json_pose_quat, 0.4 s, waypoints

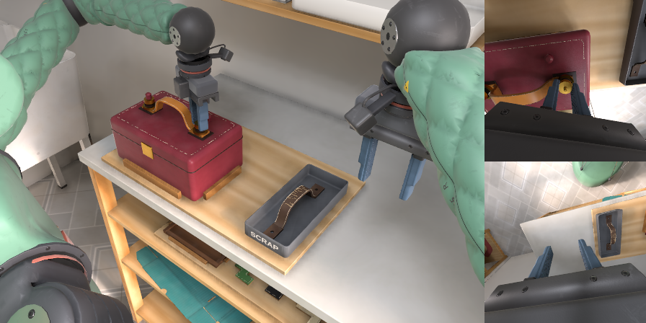R 503 -381 312, 0 0 -100, -16 99 0, 50. L 522 85 170, 0 0 -100, -18 -98 0, 23. Camera 61 -595 708, 51 59 -63, 75 -66 -1
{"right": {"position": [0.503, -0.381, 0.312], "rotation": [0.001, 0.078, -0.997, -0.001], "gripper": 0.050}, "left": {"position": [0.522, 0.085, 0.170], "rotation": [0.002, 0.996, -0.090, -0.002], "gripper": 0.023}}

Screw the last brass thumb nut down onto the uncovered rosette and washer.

{"right": {"position": [0.503, -0.382, 0.312]}, "left": {"position": [0.522, 0.086, 0.169], "rotation": [0.002, 0.998, -0.056, -0.002], "gripper": 0.038}}
